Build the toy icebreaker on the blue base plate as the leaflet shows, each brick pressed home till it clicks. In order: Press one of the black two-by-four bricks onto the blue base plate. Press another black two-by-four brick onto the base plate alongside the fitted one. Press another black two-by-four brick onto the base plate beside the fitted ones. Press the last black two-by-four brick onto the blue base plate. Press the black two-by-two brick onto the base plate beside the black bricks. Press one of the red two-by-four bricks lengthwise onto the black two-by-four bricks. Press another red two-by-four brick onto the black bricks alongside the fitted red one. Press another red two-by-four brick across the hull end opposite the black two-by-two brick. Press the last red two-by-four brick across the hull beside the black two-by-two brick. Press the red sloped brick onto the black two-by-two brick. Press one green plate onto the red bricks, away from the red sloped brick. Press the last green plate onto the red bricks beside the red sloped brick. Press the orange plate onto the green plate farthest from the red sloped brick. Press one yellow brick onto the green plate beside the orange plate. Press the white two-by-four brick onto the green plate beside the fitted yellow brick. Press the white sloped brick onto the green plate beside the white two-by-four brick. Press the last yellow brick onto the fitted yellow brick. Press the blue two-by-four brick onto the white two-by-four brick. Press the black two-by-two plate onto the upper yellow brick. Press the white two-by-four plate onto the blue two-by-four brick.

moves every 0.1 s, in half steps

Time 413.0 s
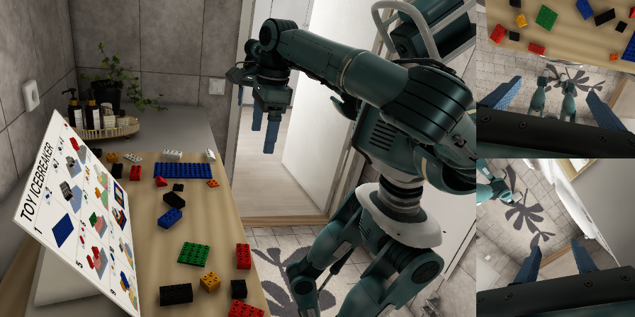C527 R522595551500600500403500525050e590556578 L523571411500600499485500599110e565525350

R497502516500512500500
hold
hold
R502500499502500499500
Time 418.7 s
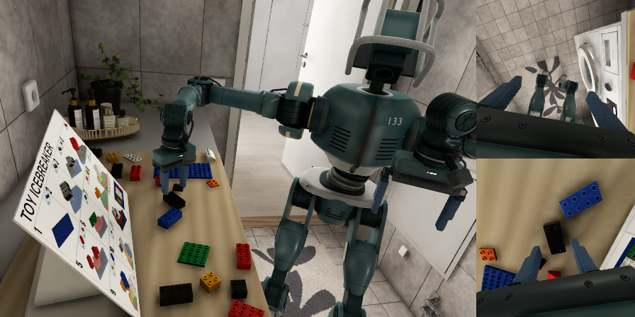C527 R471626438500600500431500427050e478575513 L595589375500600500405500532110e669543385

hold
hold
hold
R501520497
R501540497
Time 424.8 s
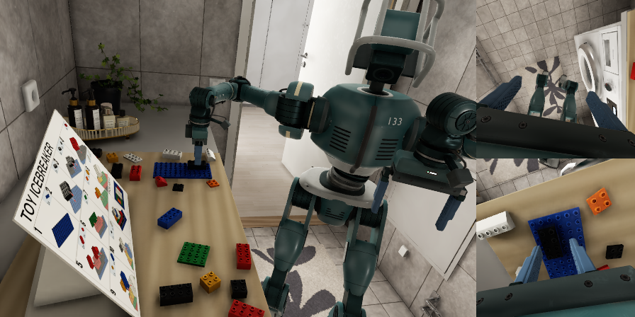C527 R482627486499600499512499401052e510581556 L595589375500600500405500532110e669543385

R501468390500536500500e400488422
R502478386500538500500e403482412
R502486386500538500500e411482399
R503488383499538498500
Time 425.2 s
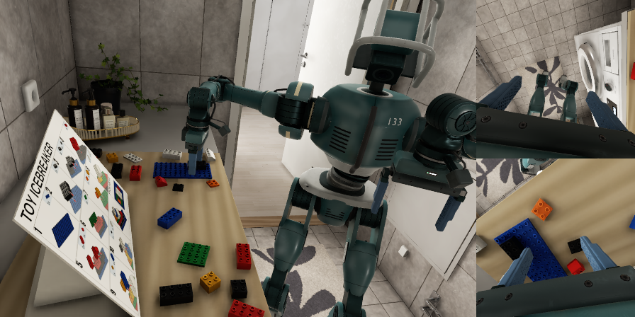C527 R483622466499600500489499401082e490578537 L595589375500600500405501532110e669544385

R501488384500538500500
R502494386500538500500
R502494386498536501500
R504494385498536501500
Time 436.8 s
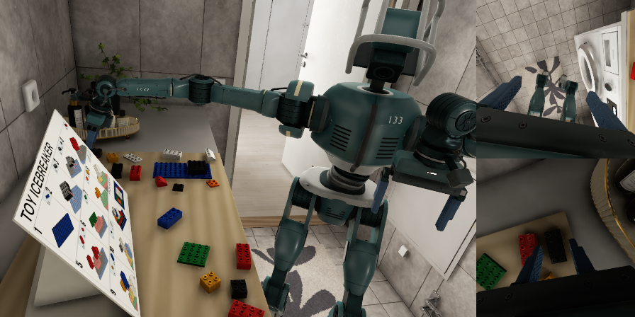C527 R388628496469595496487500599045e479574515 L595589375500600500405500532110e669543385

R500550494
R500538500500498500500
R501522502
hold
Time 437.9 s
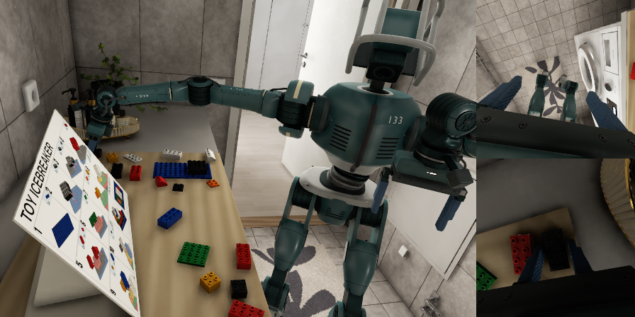C527 R389636495469595496486500599041e479575514 L595589375500600500405500532110e669543385

hold
hold
hold
hold
R501474497
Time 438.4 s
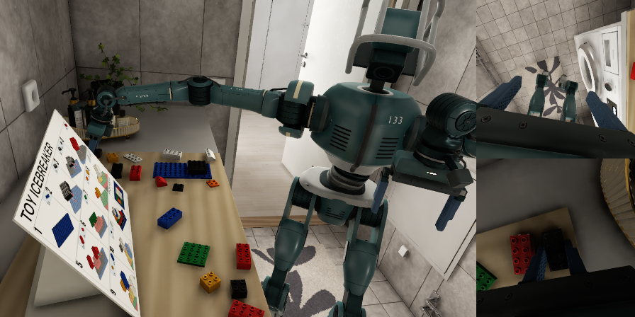C527 R389636495469595496486500599031e479575514 L595589375500600500405500532110e669543385

R503446497
R508418497
R512404498499500498500
R522398497499498498500
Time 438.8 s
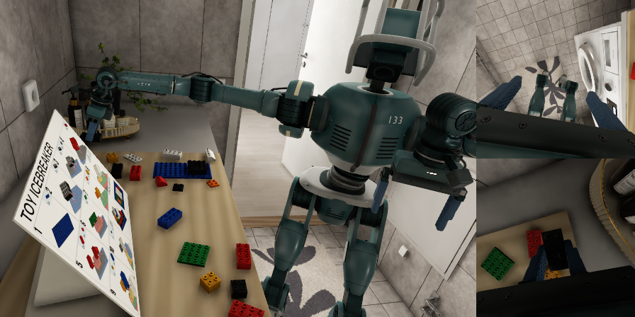C527 R391618495470595495486500599031e479574517 L595589375500600500405501532110e669543385

R532400496
R551408494e513508534 Le500498500
R566420490e520516542
R585444489e526520552
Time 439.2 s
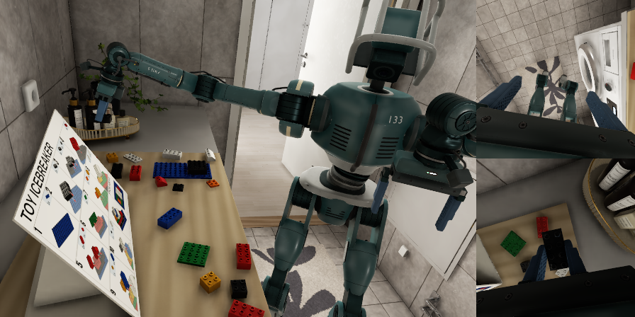C527 R402599494469595495486500599030e482575524 L595589375500600500405501532110e669543385

R599468488499498498500e535524562
R607494485e541526564
R609514485e544526561
R607532485e548520560
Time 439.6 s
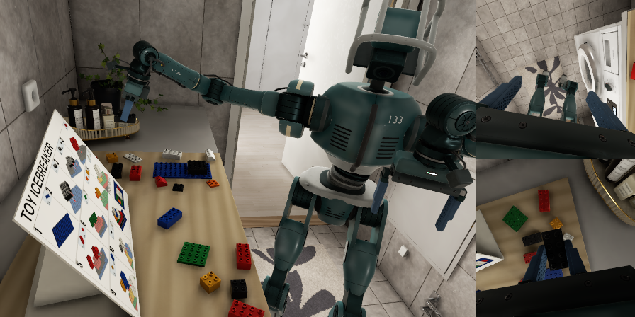C527 R423598491468595495485500599030e490580537 L595589375500600500405501532110e669543385

R603544487e551510559
R599554486499498496500e551512552
R597560487e551520546
R592566486499498498500e549522539
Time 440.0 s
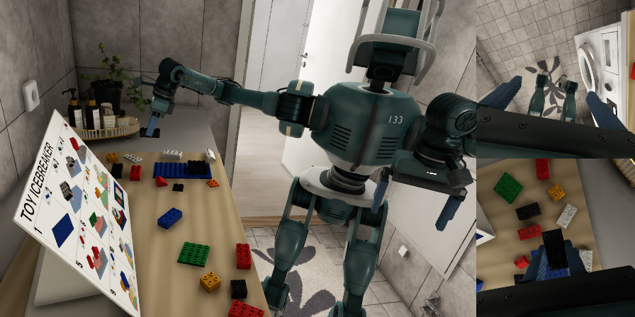C527 R443609489469595495484500599030e501583548 L595589375500600500405501532110e669543385

R590570487499498498500e550522536
R583570489e546518531
R571568491e543516528
R554562492499498498500e534512520
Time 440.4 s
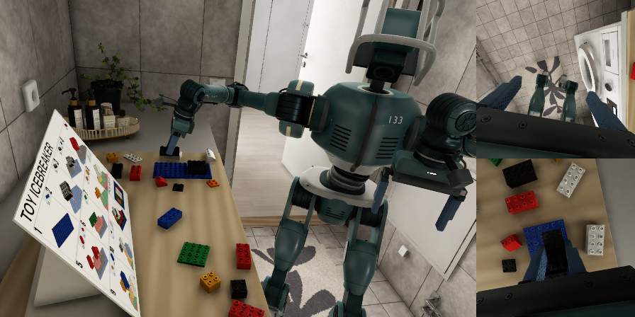C527 R459623488469595494484501599030e510587555 L595589375500600500405500532110e669543385

R540554493e526510515
R524544496
R512532498
R504518501
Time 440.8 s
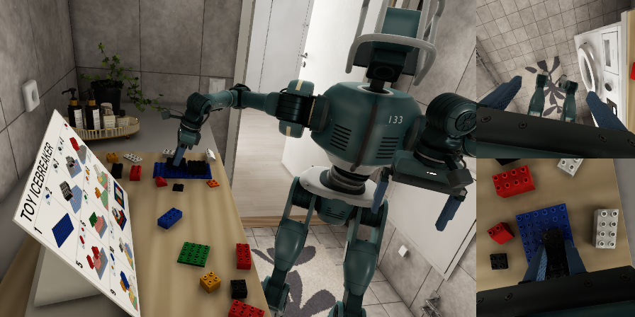C527 R464632487470595494483501599030e514589557 L595589375500600500405500532110e669543385

hold
hold
hold
R506500500
R513502500
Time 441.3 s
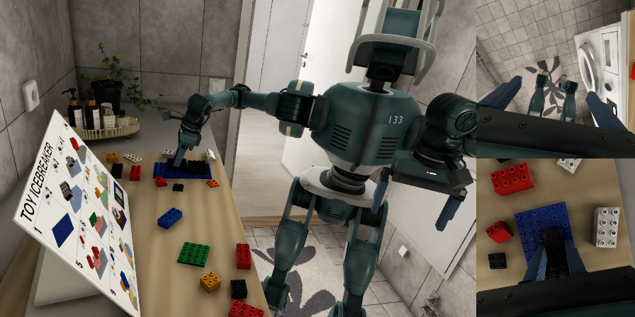C527 R464632487470595494483501599030e514589557 L595589375500600500405500532110e669543385

hold
R504504501
R500506500
R500508500
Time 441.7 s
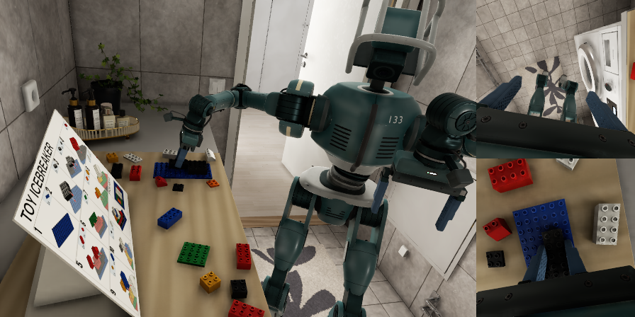C527 R465633487470595494483501599030e515589558 L595589375500600500405500532110e669543385

R500512500
R498518501
R498524501
R497530499
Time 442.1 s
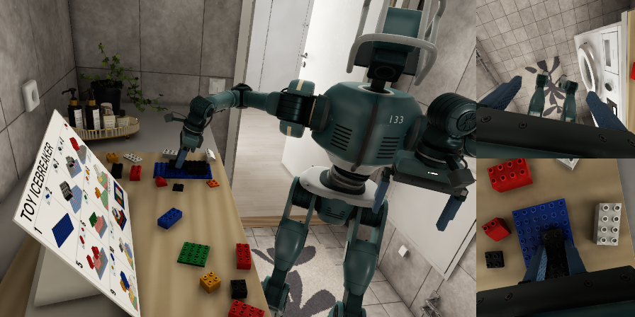C527 R465633487469595494483501599030e516588558 L596589375500600500405500532110e669543385

R497528499
hold
hold
R498514501e499508496
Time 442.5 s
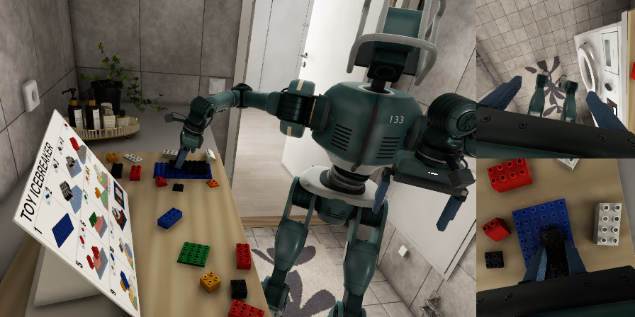C527 R465634487468595494483501599030e515588558 L596589375500600500405500532110e669543385

R500502500
R500500500
R500500500499500498510
R500500500499500498509
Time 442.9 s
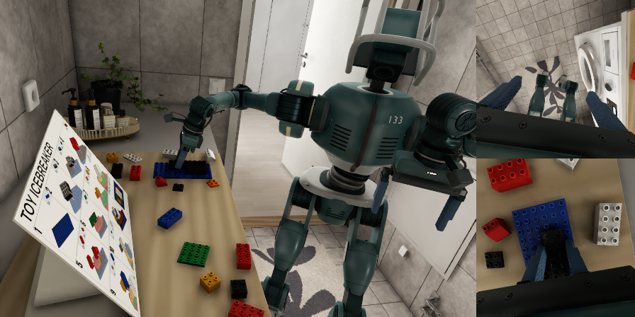C527 R465634487469595494483501599038e516589558 L595589375500600500405500532110e669543385

hold
hold
R499496498
R499476498
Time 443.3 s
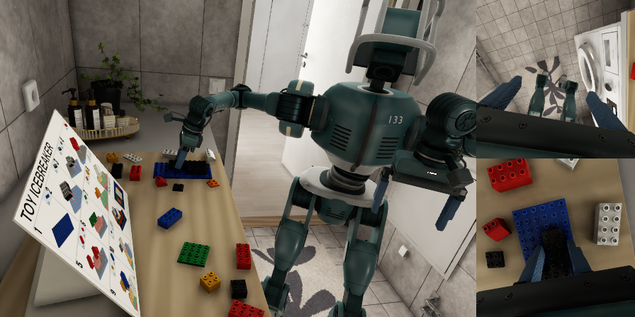C527 R465633487470595494483501599039e515589558 L595589375500600500405500532110e669543385

R492456496501498497537
R466448488501498491500e456490477
R438452479502498487500e430486456
R416462471503496484500e417478441
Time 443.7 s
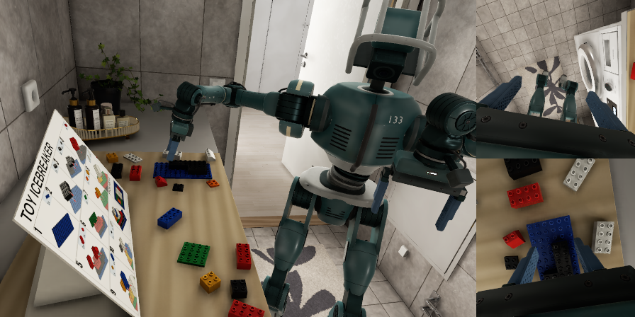C527 R456622484476597494482501598065e507587553 L595589375500600500405500532110e669543385

R409474467505496484500e416474433
R405486468505496484500
R405494468503496484500
R406502470503498484500
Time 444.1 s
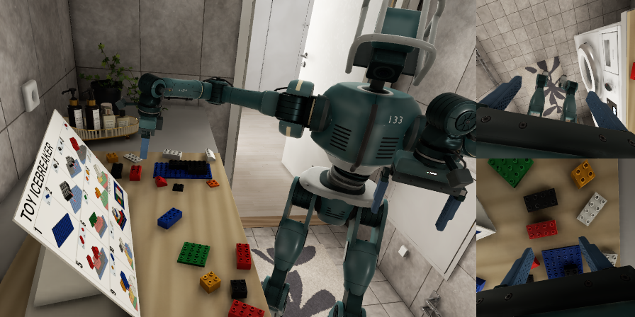C527 R437620477489599497479501598076e491581538 L595589375500600500405500532110e669543385

R410508469504498486500
R420516474504498488500
R434522480503498491500
R456530487502498493500
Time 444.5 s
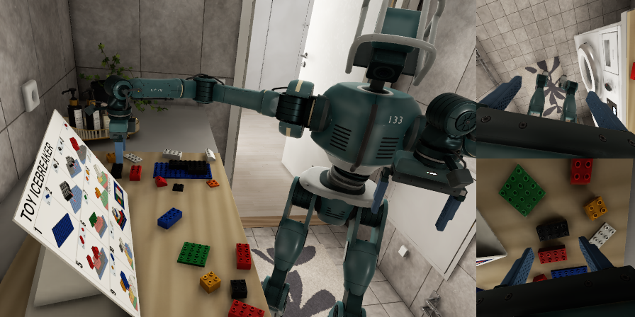C527 R422623471499600499477501597076e481575521 L595589375500600500405500532110e669543385

R475532494503498495500
R489522499
hold
hold
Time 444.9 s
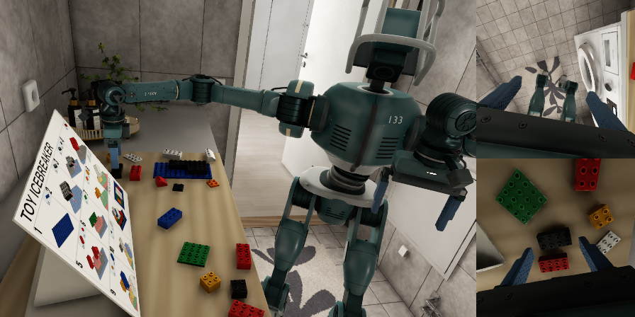C527 R420626470501600500477500597076e479574516 L595589375500600500405500532110e669543385

hold
R499516498
R501530496
R501532496
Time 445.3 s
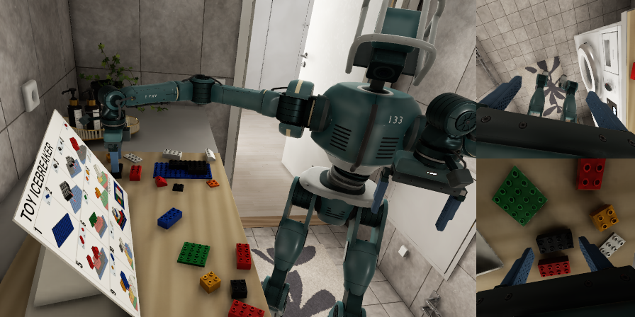C527 R420629470500600500477500597076e479575516 L595589375500600500405500532110e669543385

R499522498
R500512500
hold
hold
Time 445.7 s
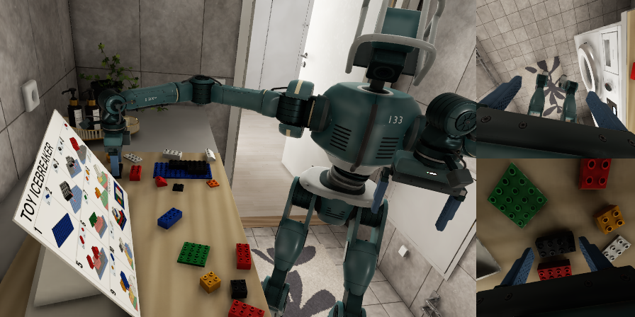C527 R420633470500600500477500597076e479575516 L595589375500600500405500532110e669543385

R500500500500502500471
hold
hold
hold
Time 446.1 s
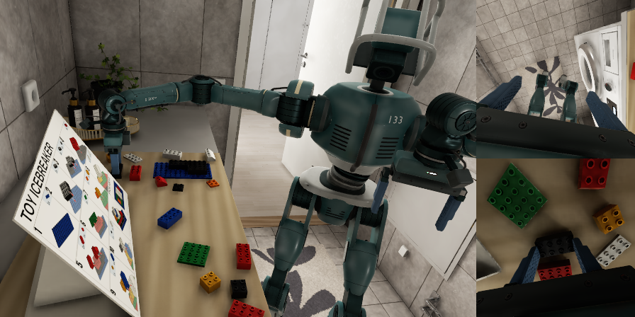C527 R420633470500600500478500597057e479575516 L595589375500600500405500532110e669543385

hold
hold
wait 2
R504480501500488500500
R511460501500474500500
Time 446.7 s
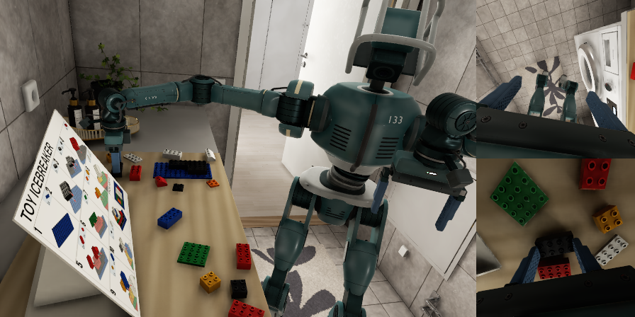C527 R420630470500600500472500596056e479575517 L595589375500600500405501532110e669543385

R527448504498458501500
R547446508500444500500
R566456509500434500500e522516547
R578468512499432498500e529522554
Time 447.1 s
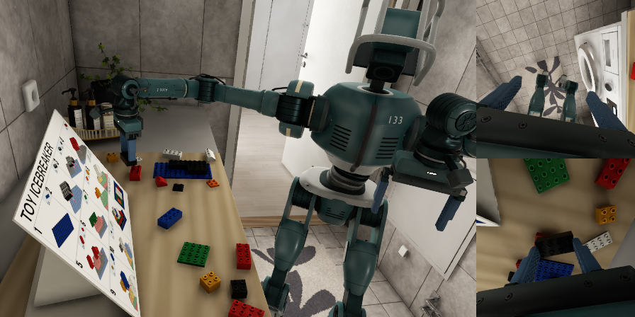C527 R431620472499600500436500577056e482576524 L595589375500600500405501532110e669543385

R587482513499432498500e531520555
R589492513499432498500e532516551
R589502513501432497500e533516548
R587508513501432497500e535508547
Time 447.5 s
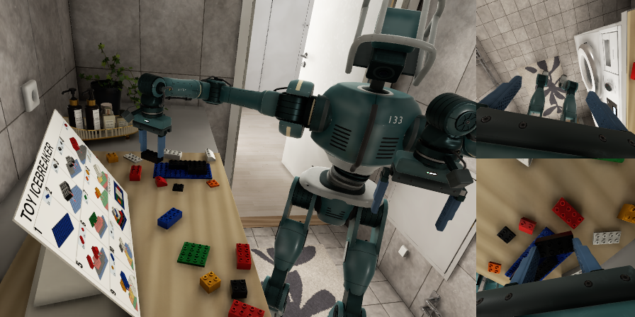C527 R447618474499600500410499543056e489580535 L595589375500600500405501532110e669543385

R585516514501432497500e537498547
R580522511499436496500
R564532508499444496500
R544538506499456498500
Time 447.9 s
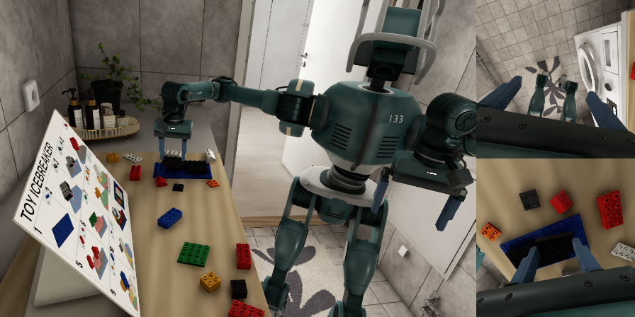C527 R464624477500600500400500495056e496580544 L595589375500600500405500532110e669542384

R522534503500470500500
R509528501500484500500
R503516501
R500506500500498500500
